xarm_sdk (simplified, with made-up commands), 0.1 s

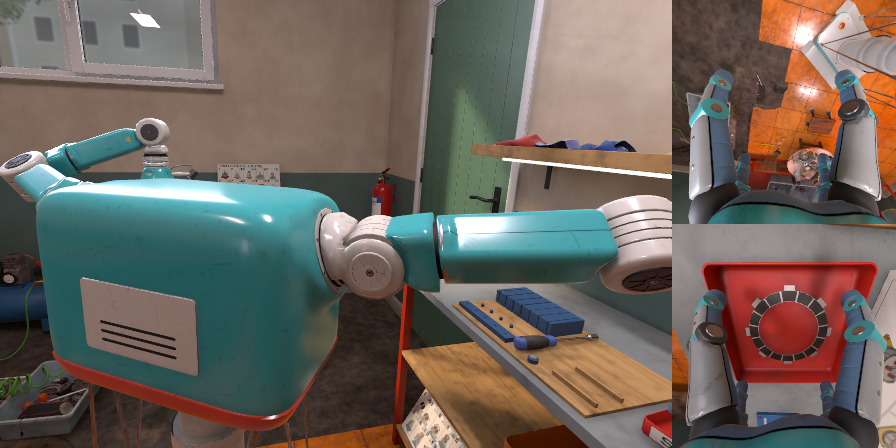R 192 -833 60, 0 0 -100, -16 -99 0, 126, tips 0 -78 120, 77 0 120, 0 78 120, -78 0 120. L 299 362 262, 0 0 -100, 0 -100 0, 126, tips 0 73 123, 73 0 123, 0 -73 123, -73 0 123. Base. Camera -443 -377 482, 92 30 -24, 32 -95 3
right.set_servo_cartesian([191.5, -832.5, 59.8, -180.0, 0.1, -9.5])
right.set_gripper_position(850)
right.move_thumb(0.0, -77.8, 120.5)
right.move_index(77.4, 0.0, 120.4)
right.move_middle(0.0, 77.6, 120.1)
right.move_ring(-77.6, 0.0, 120.3)
left.set_servo_cartesian([298.6, 362.4, 262.2, 179.9, 0.0, -0.1])
left.set_gripper_position(850)
left.move_thumb(0.0, 72.7, 123.1)
left.move_index(72.8, 0.0, 123.1)
left.move_middle(0.0, -72.8, 123.1)
left.move_ring(-72.8, 0.0, 123.1)
base.move(0.0, 0.0, 0.0)

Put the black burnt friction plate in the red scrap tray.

right.set_servo_cartesian([181.8, -807.0, 82.7, -179.9, 0.1, -9.5])
right.move_thumb(0.0, -78.1, 119.8)
right.move_index(78.1, 0.0, 120.3)
right.move_middle(0.0, 77.7, 120.0)
right.move_ring(-77.9, 0.0, 120.7)
left.set_servo_cartesian([298.7, 362.7, 262.1, 179.9, -0.1, -0.1])
base.move(0.1, 0.0, 0.0)
